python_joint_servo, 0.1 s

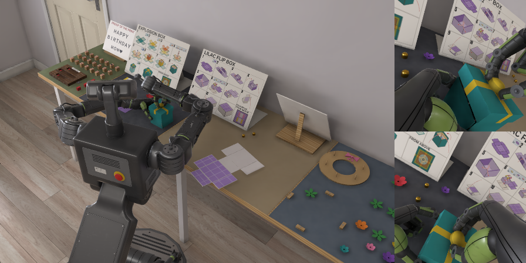R joints 91 4 -83 85 52 -94 100, 537 75 114, 5 16 -99, 94 -34 -1, 20, tips 15 30 124, 24 65 125, 6 65 125, -11 43 56, -22 42 51. L joints 59 48 -69 81 136 -37 0, 548 106 42, -26 -87 -42, -96 28 0, 86, tips 15 3 125, 24 -98 126, 6 -97 126, -10 -41 65, -21 -40 58. Torso joints 286. Base. Camera -993 -746 1340, 72 29 -63, 37 -93 -1
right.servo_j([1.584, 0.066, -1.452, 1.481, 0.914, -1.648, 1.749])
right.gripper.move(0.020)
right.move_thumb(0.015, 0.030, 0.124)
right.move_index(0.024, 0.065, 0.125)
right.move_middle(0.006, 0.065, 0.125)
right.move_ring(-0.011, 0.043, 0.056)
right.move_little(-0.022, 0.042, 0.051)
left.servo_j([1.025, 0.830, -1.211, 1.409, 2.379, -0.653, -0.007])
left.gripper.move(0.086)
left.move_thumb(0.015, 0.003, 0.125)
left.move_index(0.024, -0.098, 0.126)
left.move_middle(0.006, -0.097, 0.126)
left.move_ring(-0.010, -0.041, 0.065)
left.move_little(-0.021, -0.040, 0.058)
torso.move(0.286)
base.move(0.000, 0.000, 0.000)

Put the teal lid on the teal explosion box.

right.servo_j([1.593, 0.008, -1.485, 1.401, 0.930, -1.674, 1.704])
right.gripper.move(0.006)
right.move_thumb(0.017, 0.047, 0.119)
right.move_index(0.022, 0.058, 0.122)
right.move_middle(0.006, 0.055, 0.121)
right.move_little(-0.021, 0.041, 0.051)
left.servo_j([1.011, 0.823, -1.206, 1.398, 2.383, -0.653, -0.025])
left.gripper.move(0.085)
left.move_index(0.024, -0.097, 0.126)
torso.move(0.293)
